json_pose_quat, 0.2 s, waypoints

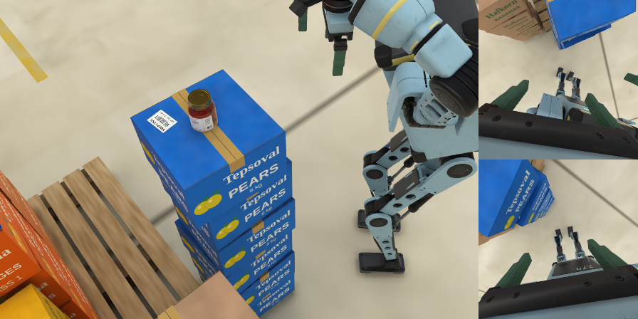R 363 39 1304, 0 0 -100, 0 -100 0, 110. L 289 278 1379, 2 -1 -100, 14 -99 2, 110. Camera 326 1118 2097, 15 -59 -79, -99 -12 -9
{"right": {"position": [0.363, 0.039, 1.304], "rotation": [0.000, 1.000, 0.000, 0.000], "gripper": 0.110}, "left": {"position": [0.289, 0.278, 1.379], "rotation": [0.008, 0.997, 0.071, 0.008], "gripper": 0.110}}

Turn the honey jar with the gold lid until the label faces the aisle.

{"right": {"position": [0.363, 0.038, 1.304]}, "left": {"position": [0.337, 0.281, 1.362], "rotation": [0.013, 0.990, 0.140, 0.019]}}
